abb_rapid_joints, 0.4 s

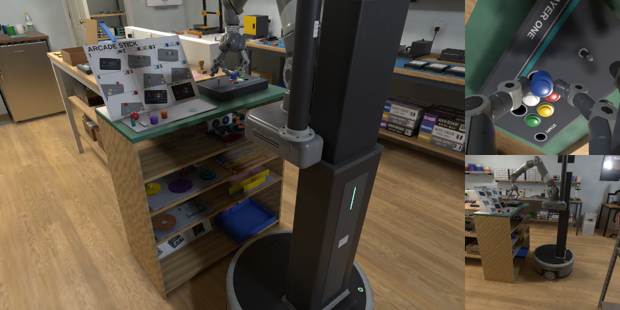R joints 16 28 5 92 -22 70 -71, 621 -128 983, 0 0 -100, 76 65 0, 28, tips 0 -27 175, 30 94 176, 0 24 177, -30 95 176. Torso joints 718. Base. Camera -544 697 1335, 72 -50 -49, -58 -82 -2
MoveAbsJ [16.5,28.3,4.8,92.3,-21.9,70.2,-71.0], vmax, fine, tool0;
g_MoveTo 27.6;
Set_thumb [0.0,-27.3,175.3];
Set_index [30.3,94.5,176.1];
Set_middle [0.0,23.5,177.3];
Set_ring [-30.3,95.0,176.4];
Set_torso [718.0];
Set_base [0.0,0.0,0.0];

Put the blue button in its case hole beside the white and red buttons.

MoveAbsJ [17.6,29.6,4.3,91.4,-21.6,69.3,-71.5], vmax, fine, tool0;
g_MoveTo 12.5;
Set_thumb [0.0,-17.8,172.3];
Set_index [30.3,94.3,175.9];
Set_middle [0.0,9.9,172.7];
Set_ring [-30.3,95.4,176.0];
Set_base [0.1,0.0,0.0];
